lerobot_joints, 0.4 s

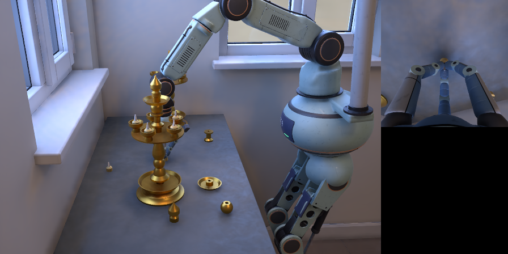R joints -12 54 83 -3 37 -14, 555 120 30, 0 -1 -100, 89 46 0, 2, tips 0 -9 146, 8 4 146, -8 4 147. Torso joints 308. Base. Camera 525 1345 648, -5 -92 -39, -100 5 -1
{"j1.pos": -11.9, "j2.pos": 54.2, "j3.pos": 83.2, "j4.pos": -2.5, "j5.pos": 37.4, "j6.pos": -13.6, "grip.pos": 1, "thumb_x.pos": 0.0, "thumb_y.pos": -9.1, "thumb_z.pos": 146.2, "index_x.pos": 7.9, "index_y.pos": 4.0, "index_z.pos": 146.5, "middle_x.pos": -7.7, "middle_y.pos": 4.1, "middle_z.pos": 146.7, "t1.pos": 307.8, "forward.pos": 0.0, "left.pos": 0.0, "turn_left.pos": 0.0}

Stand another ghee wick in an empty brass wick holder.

{"j1.pos": -11.7, "j2.pos": 53.5, "j3.pos": 83.7, "j4.pos": -2.1, "j5.pos": 37.5, "j6.pos": -13.7, "grip.pos": 0, "thumb_x.pos": 0.0, "thumb_y.pos": -5.7, "thumb_z.pos": 144.4, "index_x.pos": 1.8, "index_y.pos": 1.2, "index_z.pos": 143.7, "middle_x.pos": -1.9, "middle_y.pos": 1.2, "middle_z.pos": 143.9, "t1.pos": 307.8, "forward.pos": 0.0, "left.pos": 0.0, "turn_left.pos": 0.0}
